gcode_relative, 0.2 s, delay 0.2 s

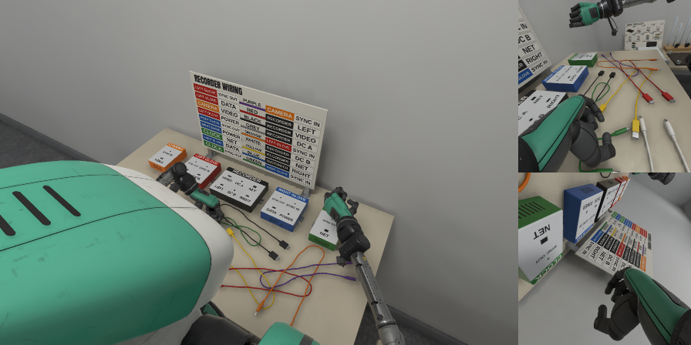R 654 -134 188, 98 -12 -18, 12 99 1, 11, tips 18 29 106, 18 66 108, 6 44 74, -10 40 66, -21 39 60. L 419 256 40, -41 -25 -88, -50 86 0, 11, tips 18 -28 106, 17 -66 108, 6 -44 74, -10 -40 66, -21 -39 60. Base. Camera -21 -220 917, 61 37 -70, 51 -86 -1

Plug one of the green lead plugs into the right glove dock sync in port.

T1 G91 G1 X0.0 Y0.0 Z0.0 A0.0 B0.0 C0.0 S10.8
T2 G91 G1 X-4.4 Y-2.4 Z-5.6 A0.0 B0.0 C0.0 S11.9
